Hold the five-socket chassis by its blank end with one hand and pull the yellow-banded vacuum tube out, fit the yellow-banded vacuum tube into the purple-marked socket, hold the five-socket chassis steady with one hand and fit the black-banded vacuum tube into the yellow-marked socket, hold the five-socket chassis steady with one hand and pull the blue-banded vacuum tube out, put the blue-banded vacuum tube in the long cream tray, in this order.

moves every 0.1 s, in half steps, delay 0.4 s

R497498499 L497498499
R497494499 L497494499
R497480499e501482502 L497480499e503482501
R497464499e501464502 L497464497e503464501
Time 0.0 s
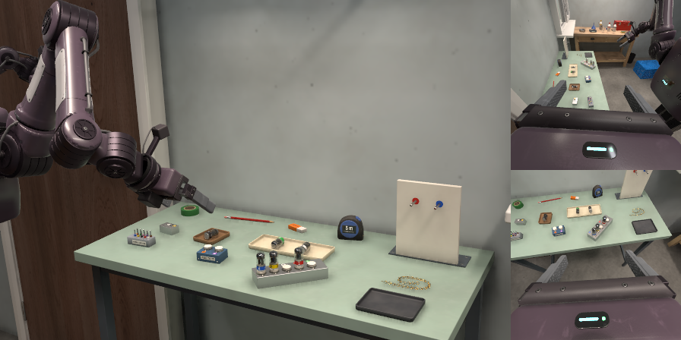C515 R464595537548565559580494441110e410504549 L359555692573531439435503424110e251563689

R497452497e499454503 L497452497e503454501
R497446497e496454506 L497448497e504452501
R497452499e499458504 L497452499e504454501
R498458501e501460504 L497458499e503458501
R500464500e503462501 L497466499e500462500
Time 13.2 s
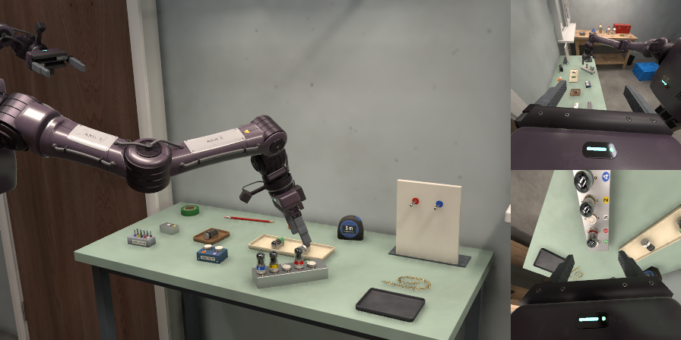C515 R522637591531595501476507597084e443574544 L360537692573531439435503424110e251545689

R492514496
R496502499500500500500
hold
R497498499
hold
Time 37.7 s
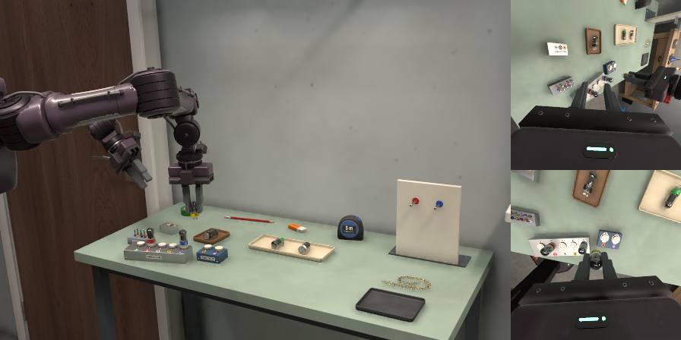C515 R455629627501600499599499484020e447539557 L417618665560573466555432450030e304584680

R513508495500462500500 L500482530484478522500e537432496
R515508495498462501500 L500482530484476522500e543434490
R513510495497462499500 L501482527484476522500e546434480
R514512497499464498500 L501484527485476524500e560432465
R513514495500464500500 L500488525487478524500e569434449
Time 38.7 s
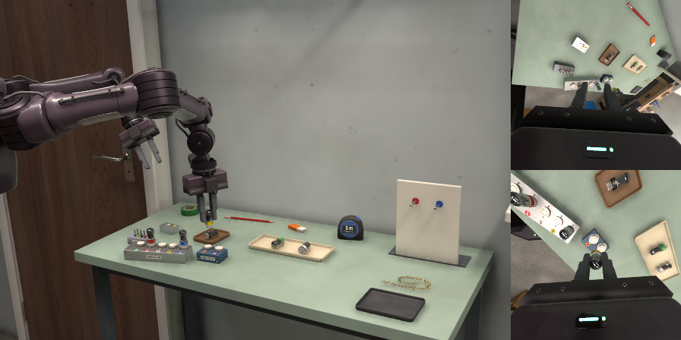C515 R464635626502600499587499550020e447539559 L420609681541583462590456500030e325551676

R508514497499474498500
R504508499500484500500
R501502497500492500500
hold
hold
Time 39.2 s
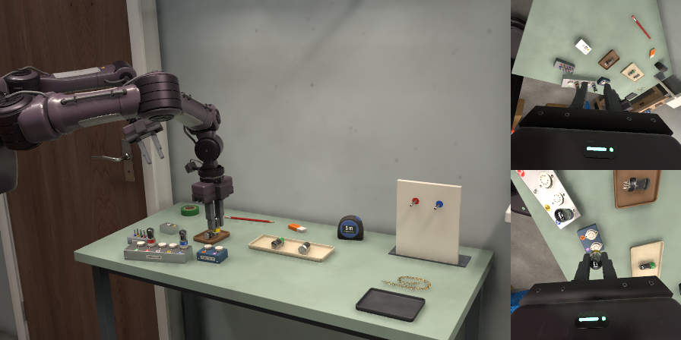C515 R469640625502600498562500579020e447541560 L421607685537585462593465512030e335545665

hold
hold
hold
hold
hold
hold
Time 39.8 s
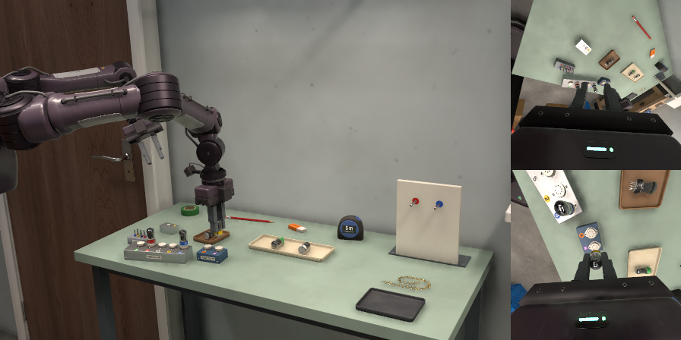C515 R470642624502600498555500583020e447541561 L421607685537585462593465512030e335545665

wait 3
R497502497501500502500
R497508497
R496516495501500502500
R494524496503500501500
R495522498
R497514499
R498506501e501516510
R497502499
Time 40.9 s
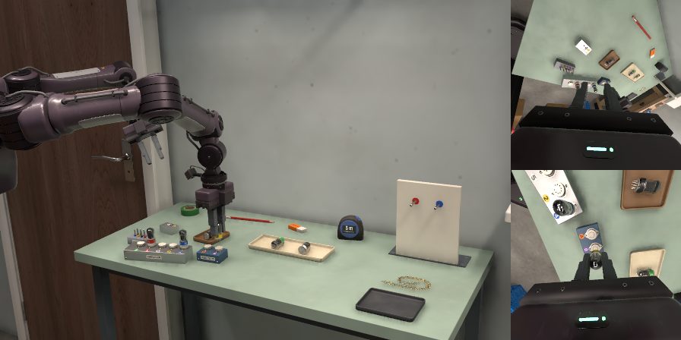C515 R470644624501600499555500583020e447542561 L421607685537585462593465512030e335545665

R497502497
R497502499
R497504499
R497506499
R497512499
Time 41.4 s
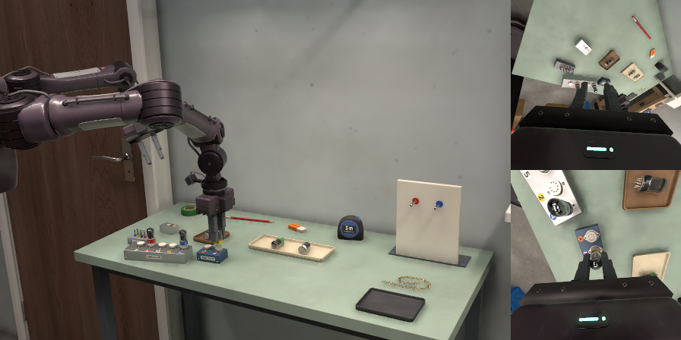C515 R470648624501600500555500583020e448545560 L421607685537585462593465512030e335545665

R497516499
R497516499
hold
hold
hold
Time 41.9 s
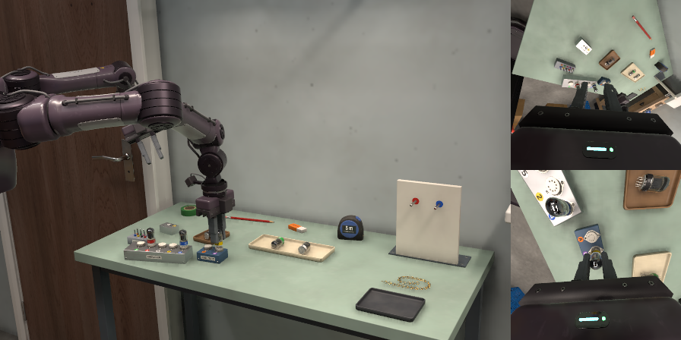C515 R470649624501600500555500583020e448546561 L420607685537585462593465512030e335545665

hold
hold
L494498496
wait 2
R497518499
R497524499 L494500496
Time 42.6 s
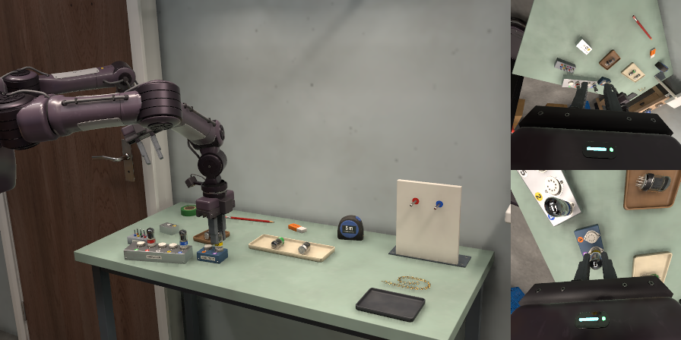C515 R470650624501600500555500583020e448546562 L420607685537585462593465512030e335545665

R497526499
R497524499
hold
R497522497
R497512497
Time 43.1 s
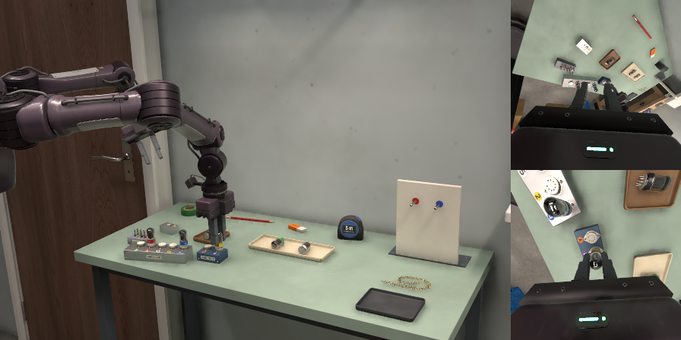C515 R470650624501600500555500583020e448546562 L420607685537585462593465512030e335545665

R497502497
R497500497
R496500499500500500500 L492496496500500500500
hold
hold
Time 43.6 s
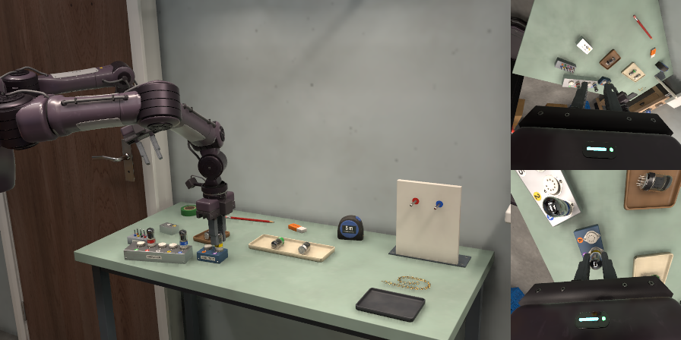C515 R470650624501600500555500583020e448546562 L420607685537585462593465512030e335546665

hold
hold
R497500499500500500514
hold
hold
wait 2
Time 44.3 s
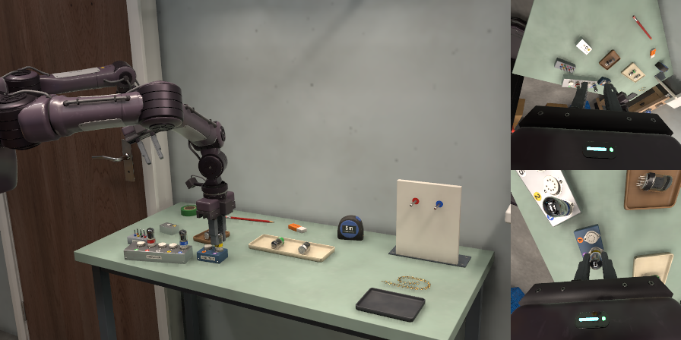C515 R470650624500600500555500583020e448546561 L420607685536585462593466512030e335545665

hold
R495490498
R495478498 Le498502505
R496464501500502500500 L489500493500498500500e489502512
R497450503502506499500 Le490502514
R494454508503514497500 L489500493
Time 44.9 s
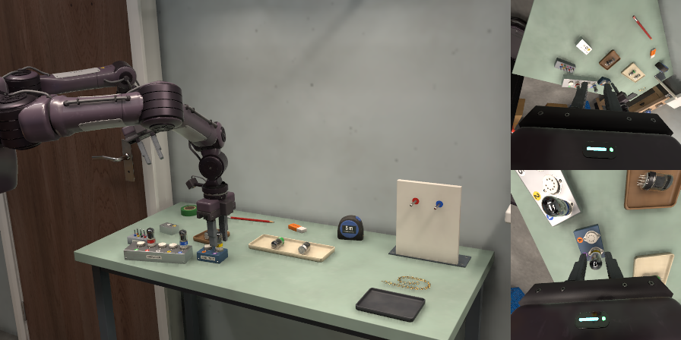C515 R470651624500600500555500583034e448546561 L421607685536585462593466512030e335545665

R492474513503522497500 L489498493500500500500
R490492520505530496500
R489504523507534496500
R487508524509536495500
R487508524509536495500
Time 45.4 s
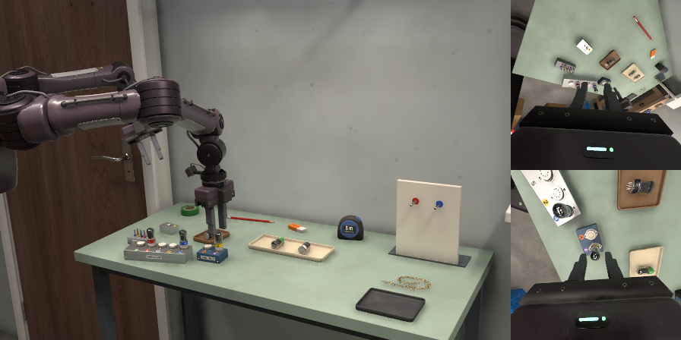C515 R469641625501600501560499580034e447544558 L420607685537585462593466513030e332545668

R489506523509536495500
R488506525511536496500
R488506525512536498500
R489506523512536498500 L492500494
R489508523512536498500
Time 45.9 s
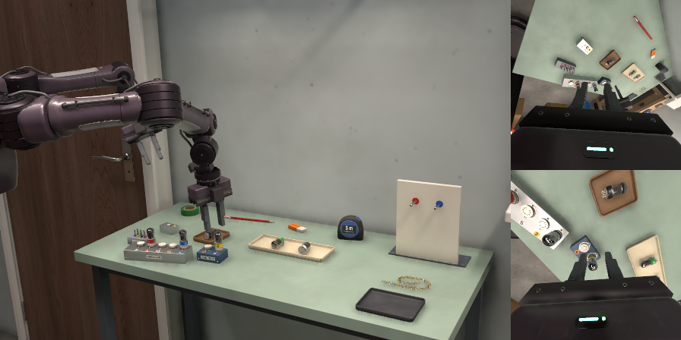C515 R467642631506600506582491557034e448545559 L420607685536585462593466513030e333545668

R489506525512536498500
R489506525512536498500
R489506525512536498500e500506517
R487506524513536500500e500506519
R487506524513534502500e500508519
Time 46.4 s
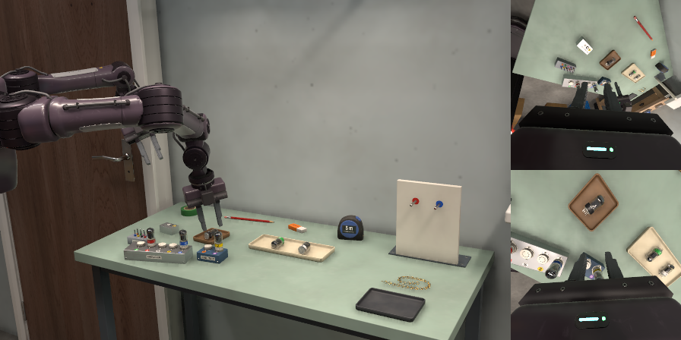C515 R465645638512598513596485524034e448548560 L420607685536585462593466513030e333545668

R489508523513534502500e500510519
R489506523515536499500
R487504524515534501500
R487506524516534503500
R489506525516534503500
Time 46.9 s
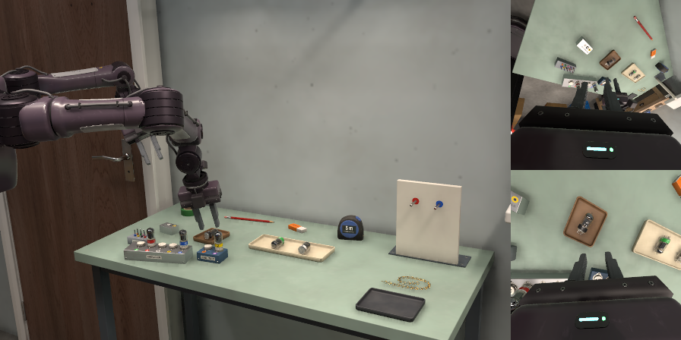C515 R462647645518596519598484488034e448550564 L420607685536585462593466513030e333545668

R489506525516534503500
R489506525516534503500
R488506521516532503500
R491502518513526502500
R493502511509518501500
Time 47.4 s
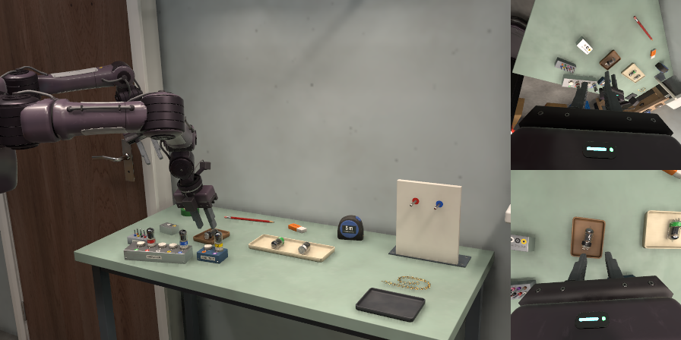C515 R460649652524594526589490455034e448553566 L420607685536585462593466513030e333545668

R496500506504510501500
R496500501
hold
hold
hold
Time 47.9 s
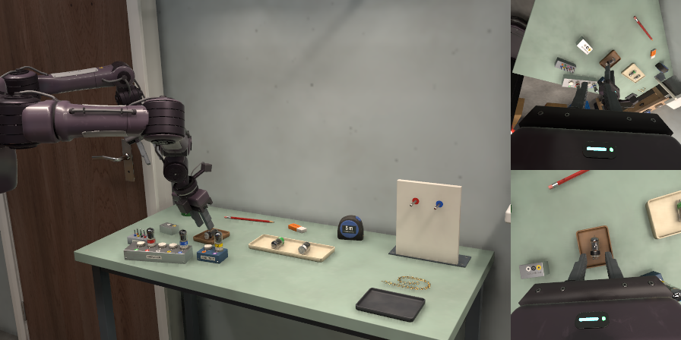C515 R458651658529591530573499432034e447556569 L420607685536585462593466513030e333545668

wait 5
R498504501
R501512504
R502524506
R504532507
R503530503
R501520502502500499500
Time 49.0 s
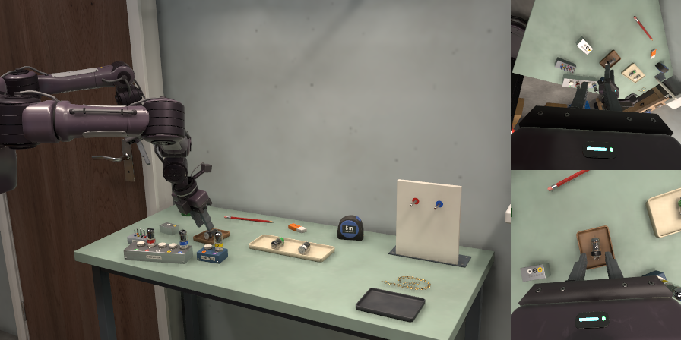C515 R458652658529591530572500431034e447556570 L420607685536585462593466513030e333545668

hold
R497500499
R497498499
R497498499500500500466
hold
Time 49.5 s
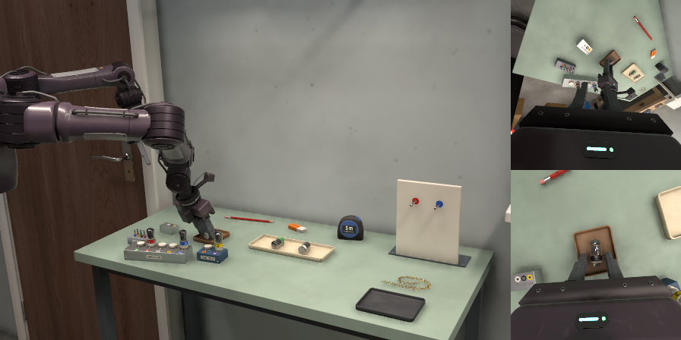C515 R459659660529591530572500431034e447559572 L420607685536585462593466513030e333545668

hold
hold
hold
hold
hold
hold
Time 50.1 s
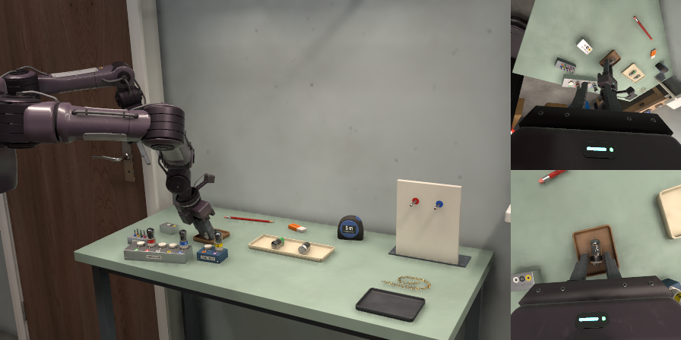C515 R459660660529591531572500431023e447560572 L420607685536585462593466513030e333545668

hold
R497486499
R496472499e501484504
R491458503502496495500
R484450508502488489500
R478454510504482480500
R470462512504478475500
R467466515505476473500
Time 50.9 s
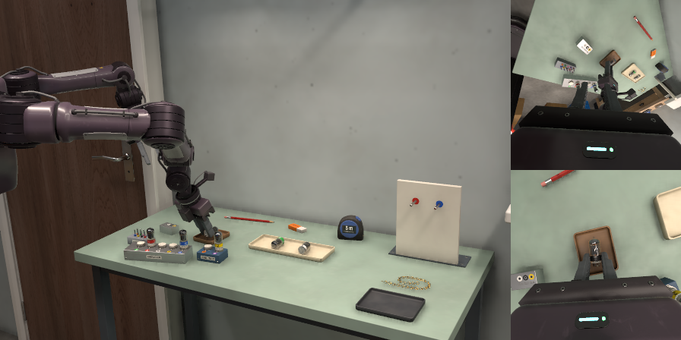C515 R459658660529591531572500431020e447558572 L420607685536585462593466513030e333545668

R467468515505476471500
R467466515504476469500
R467466515502476470500
R467466515502478470500
R467466515502480468500
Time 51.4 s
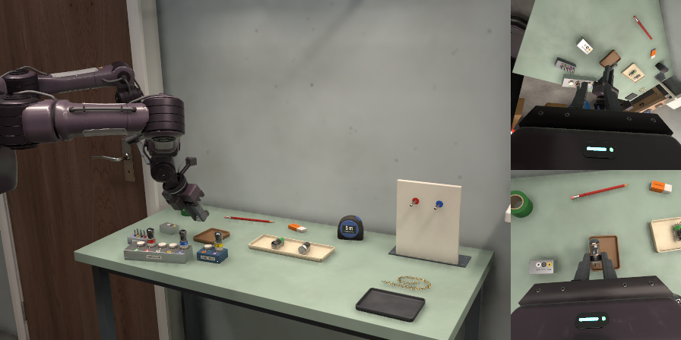C515 R453646663539583540582488444020e447554570 L420607685536585462593466513030e333545668

R465466514501480466500
R465466514499480466500
R465466514499482466500
R467464515499484466500
R467464514498486465500
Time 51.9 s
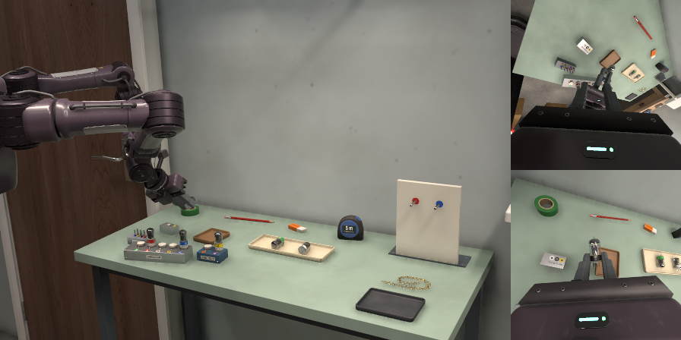C515 R446638667551570551586467461020e447552573 L420607685536585462593466513030e333545668

R465464514498486465500
R465466514497486465500
R465466514497488465500
R466466512498490465500
R468468511497492467500
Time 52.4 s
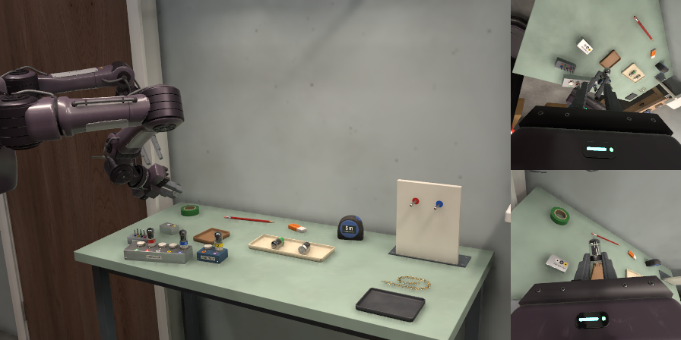C515 R437628672562550561574437477020e445551582 L420607685536585462593466513030e333545667

R474474509498494475500
R482484504499496484500
R490490501
hold
hold
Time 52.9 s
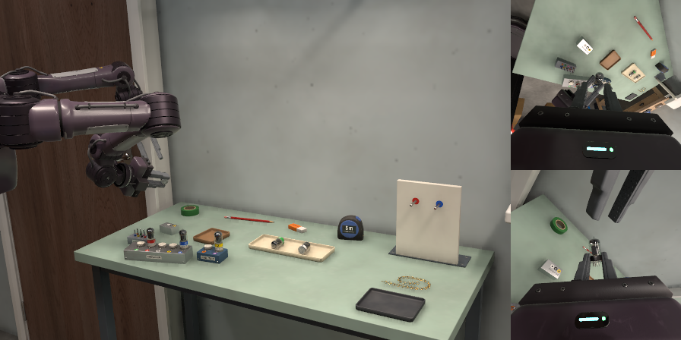C515 R428619676568531567552416486020e442557590 L420607685536585462593466513030e333545667

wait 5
R496498499499500498500
L492500494
L495506491e501504497
L500516487e502508495
L507530483501500502500e510510492
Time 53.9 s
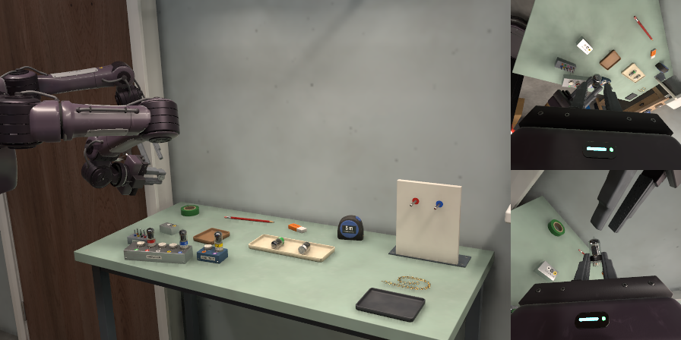C515 R426617677569527568546412488020e441559591 L420607685536585462593466513030e333545667

L511538477e509514490
L508532480500498500500e504516494
L504524486e506516494
L497512492e506510494
Le504504494
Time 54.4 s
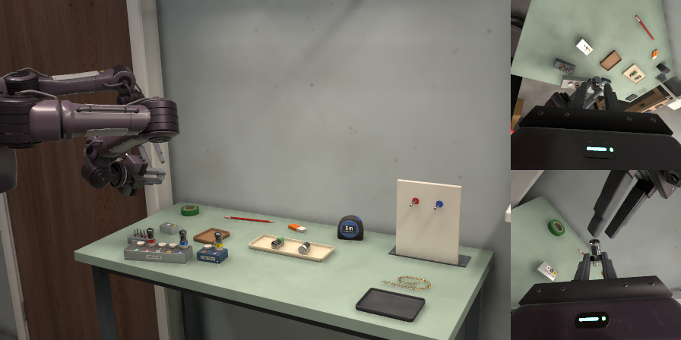C515 R426617677569526568545412488020e441559591 L421610684536585462593466513030e333546667

hold
L492498496500500500470
hold
hold
hold
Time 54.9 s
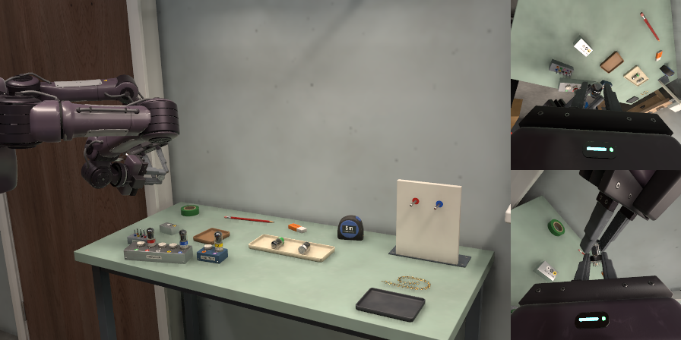C515 R426617677569526568545412488020e441559591 L424617681536585462593467514030e334549666

L492498494
hold
hold
hold
R497498499500500500510
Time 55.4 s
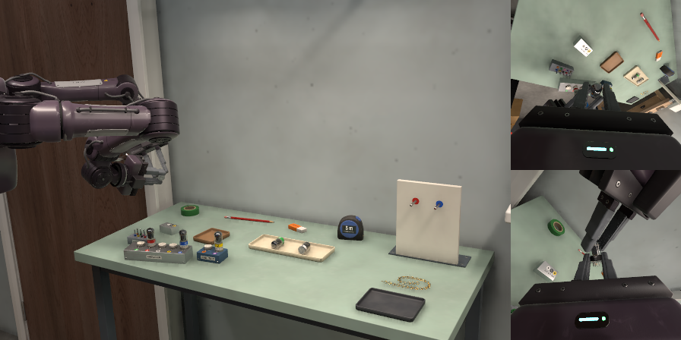C515 R426617677569526568545412488020e441559591 L424617681536585462593467514026e334549666

hold
hold
hold
hold
hold
R490494495 L496500499
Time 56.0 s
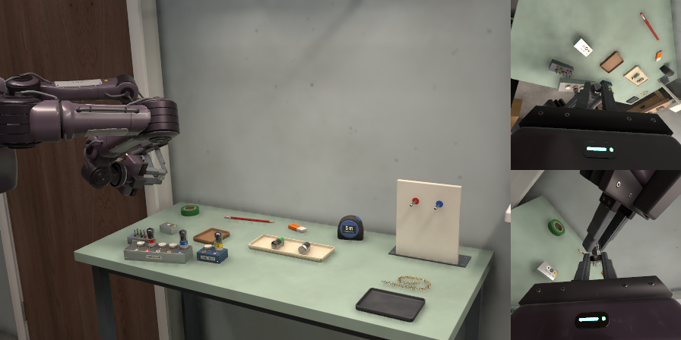C515 R426617676569526568545412488020e441559591 L424617681536586462593467514020e334549666

R483488489 L501502502501502497500
R480480479501500502500 L508504497504506494500e509504490
R476472472504500507500 L510504492507512489500e496502506
R478474472507500514500 L505504490507514489500e491500511
R487484475508498523500 L498500494e496500506
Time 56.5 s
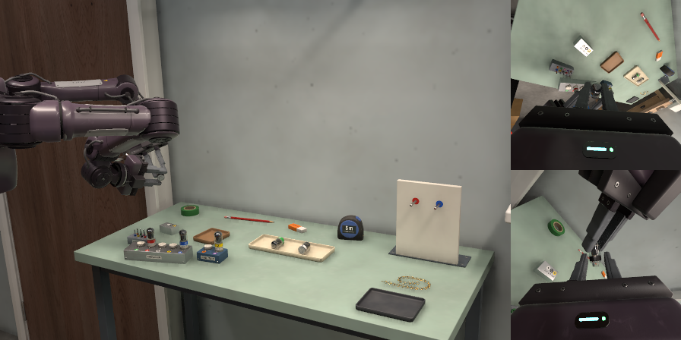C515 R426617676569526568545412488030e441560591 L424617681536585462593467514020e335549666

R496492482510498528540
R502498487511498532540
R504502486512498536540
R505502484510500537540
R507502483508502535540
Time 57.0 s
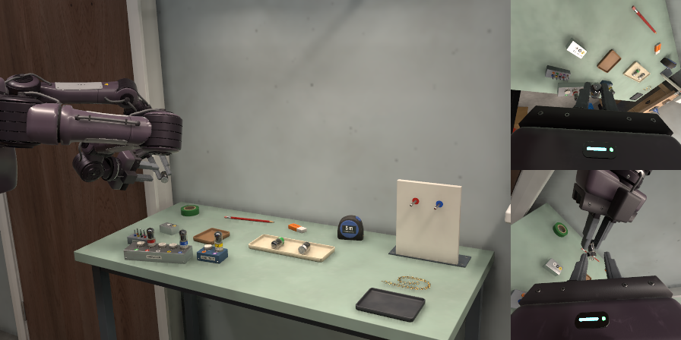C515 R422612670566530569553416485030e444564580 L427618680538585463592461504020e334549667

R507504483506502536540e494424458
R509502482506504536528e507474428
R507504483506504536500e516518410
R505506484506502536500e516542410 L494500496
R505506484504504537500e510554412
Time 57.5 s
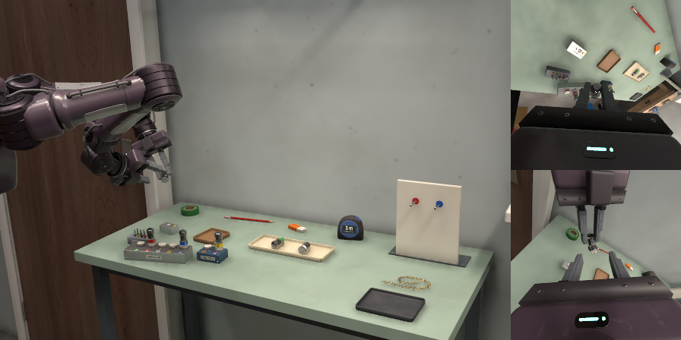C515 R423613666552543574579443478056e444535578 L428618681538585463592461504020e334549667

R503504484504504537500e504554420
R505506484502506537500e498546431
R505508484502506535500e493540441
R507510483502506535500e493532449
R507510483500508536500e493520462
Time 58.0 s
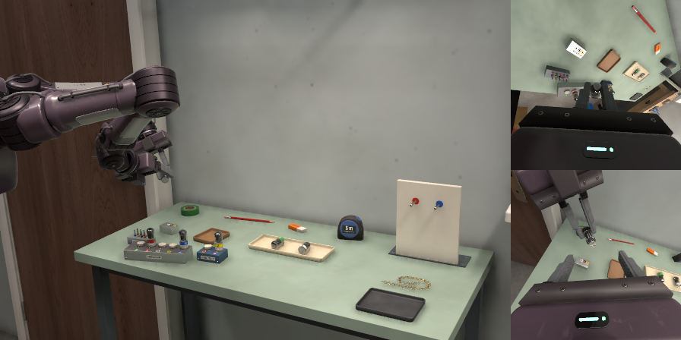C515 R426615661538555575593475472084e447540555 L428619680538585463592461504020e334549667

R506508481498508537500
R504510482497508535500
R505510484495510535500
R505510484495510535500
R505512484495510534500
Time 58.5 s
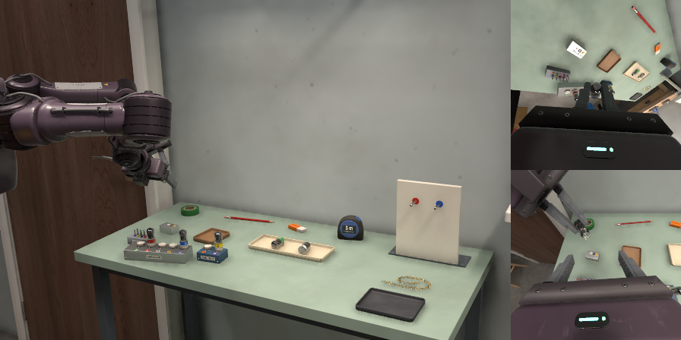C515 R428617657521564574594508466084e445549539 L428618680538585463592461504020e334549667

R504512482493510534500
R504512482491510535500
R504512482491510535500
R504514482490510533500
R503512484491508524500
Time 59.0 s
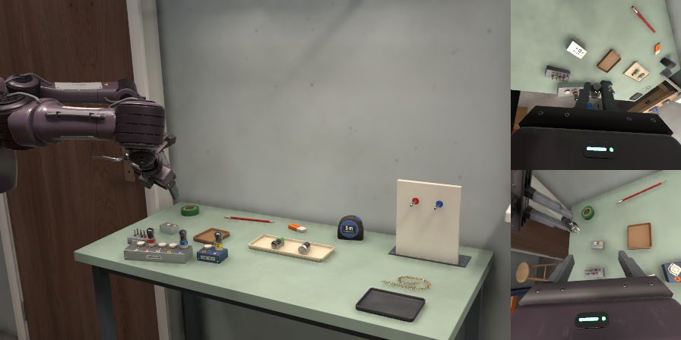C515 R430621652504571570582537457084e442551532 L428619680538585463592461504020e334549667

R499504492495504510500
R497498499499502503500
hold
hold
hold
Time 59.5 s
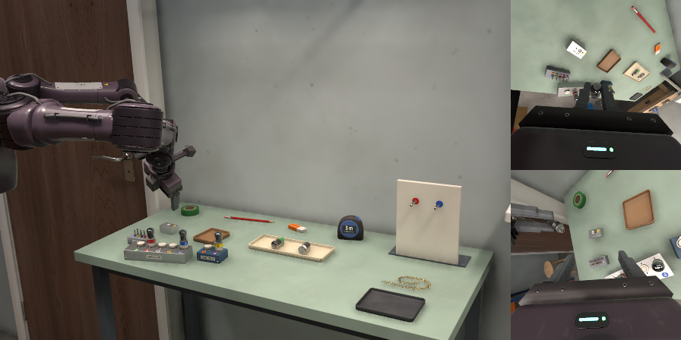C515 R432625648488576564563556446084e442552530 L428619680538585463592461504020e334549667

hold
hold
L492498496
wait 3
R501506491494504513500
R505514484488510527500
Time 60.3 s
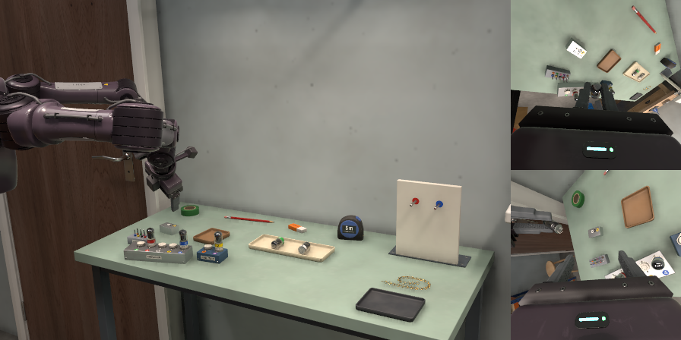C515 R432625648488576564562556445084e442552530 L427619680538585463592461504020e333549667

R506516481486512532500
R504514482486512532500 L494500494501502497500
R504516480485512530500 L496502482506512492500
R504516480483512529500 L498504469511522483500
R504518480481512530500 L500504464514526480500
R504516482481512530500 L501502466516526480500
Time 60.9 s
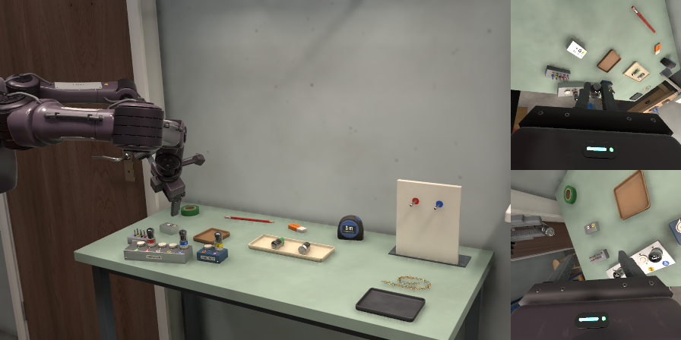C515 R433627645479578559549561438084e442551531 L427618680538585463592461504020e333549667

R506518481480512528500 L503504465516526480500
R506520481479512526500 L504504463516526480500
R506520479477512527500 L505504465516526480500
R506520479476512527500e514494540 L503502465516526480500
R506520481475512525500e511494545 L501504466518526479500
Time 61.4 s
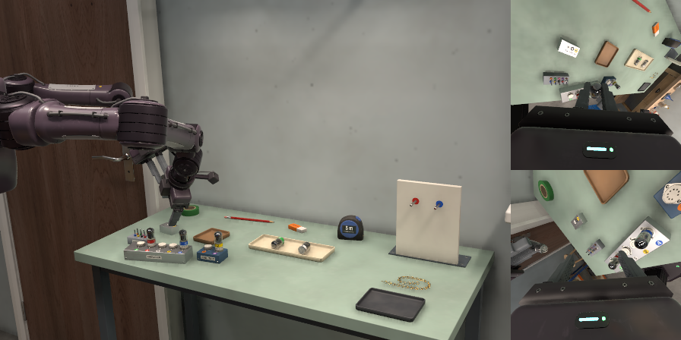C515 R435632640462578550522560423084e443551535 L428620673543583464584449483020e326549675

R506520481476512523500e508500542 L502504468519524481500
R504522480474512524500e511504545 L504504467519524481500
R506522479472510522500e510504554 L505504465519524481500
R506522479474510522500e506502555 L505504465519524481500
R506522479474510522500e504508556 L504502467521524480500
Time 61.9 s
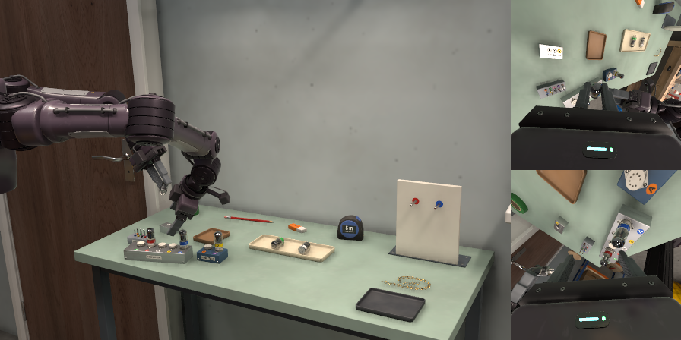C515 R438638635447576539498544410084e446550543 L430622664550580466565440454020e321551679

R506524479473510520500 L504502467521524480500
R504522482472508518500 L503504465521524482500
R504514488479506512500 L504502467521524482500
R502508493487504506500 L505504465521524482500
R498502494 L503504465521522482500
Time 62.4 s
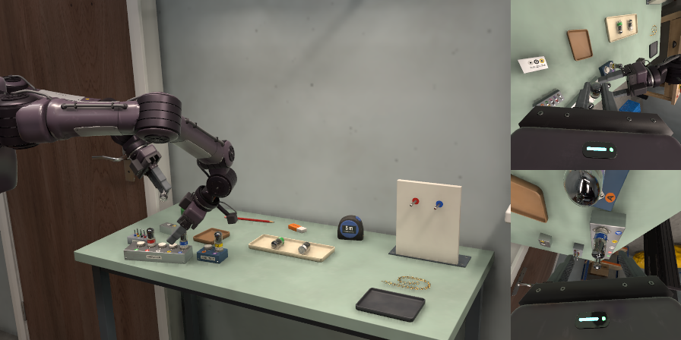C515 R440644630435571528482521404084e448551555 L432623656555577468544440433020e319551680

L503504465523522481500
L503504465523522481500
L503504465524522483500
L504504469524522483500
L505502466524522483500
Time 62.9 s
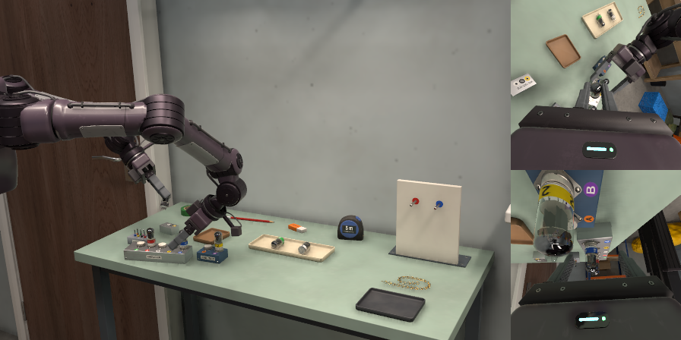C515 R441649626428567519475500403084e448554564 L434625646562573470514453413020e320550680

L504502467526520483500
L503504465526520483500
L502504468524520483500
L502502470522518484500
L501502478516512490500
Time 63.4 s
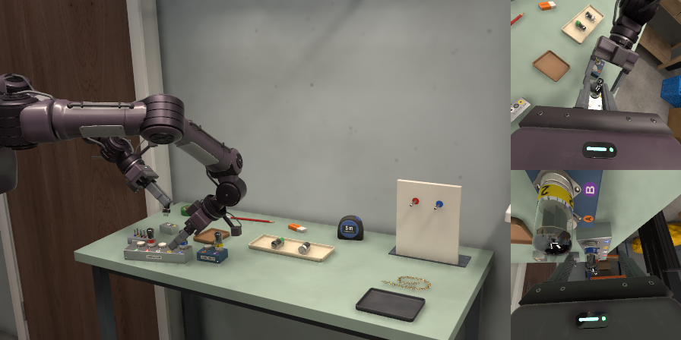C515 R441649626428567519475500403084e448554564 L436626637567569472490471405020e322549678

L500500487511508494500
L498498494505504496500
L497498497
hold
hold
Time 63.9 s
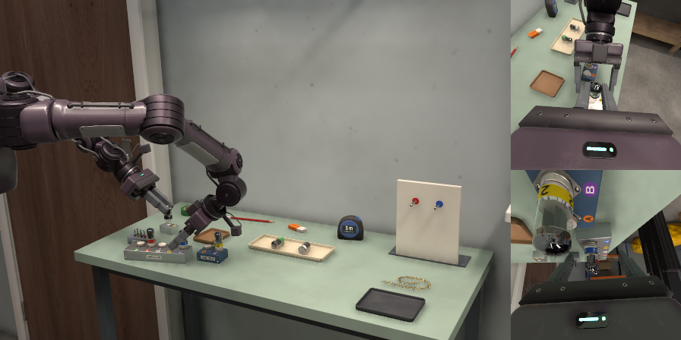C515 R441649626428567519475500403084e448554564 L438628628572564475470497405020e326547675

hold
L498498501
L501498502
hold
hold
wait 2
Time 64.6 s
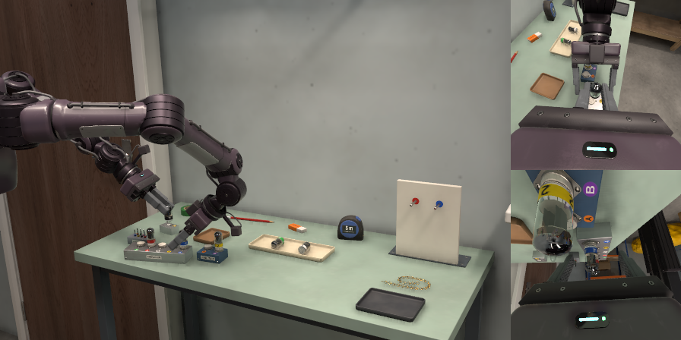C515 R441649626428567519475500403084e448554564 L438628628573564475468500405020e326547674

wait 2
R494506500
R489514499
R485524501
R484530501
R486526503
R488518502
R492508501500500500500
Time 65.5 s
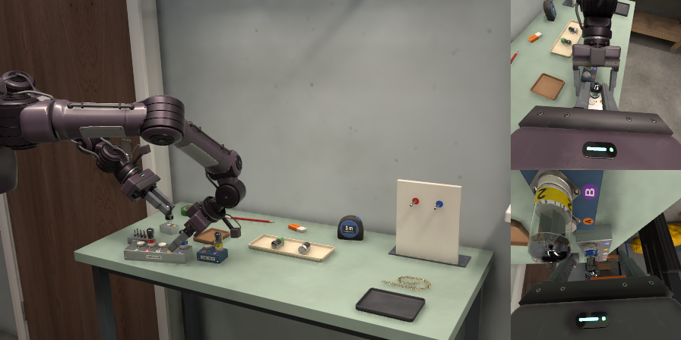C515 R441651626428567519475500403084e448555564 L438628628573564475468500405020e327547674

hold
hold
R497498497500500500460
R497498499500500500460
R497498499499500498460
